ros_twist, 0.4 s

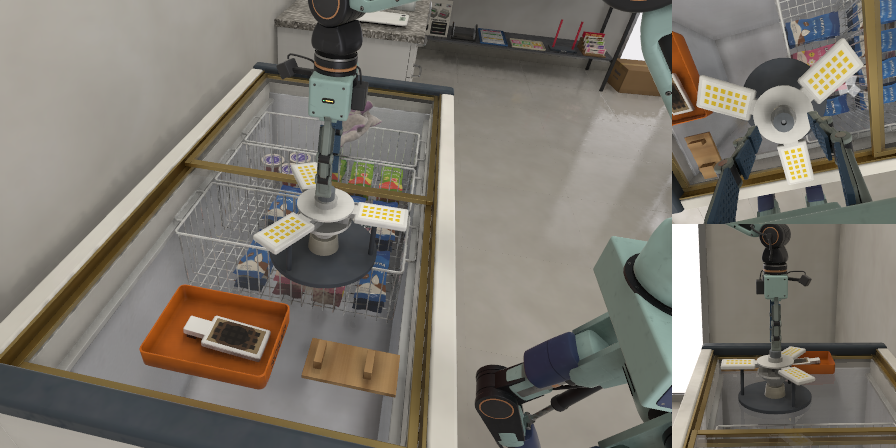R 583 -100 179, 1 0 -100, 3 -100 0, 70. Base. Camera 463 568 605, 12 -78 -62, -98 -19 6

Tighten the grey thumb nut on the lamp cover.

twist: {linear: {x: -0.092, y: 0.017, z: 0.154}, angular: {x: 0.00, y: -0.01, z: 1.09}}
gripper: {position: 0.070}
cmd_vel: {linear: {x: 0.000, y: 0.000}, angular: {z: 0.000}}
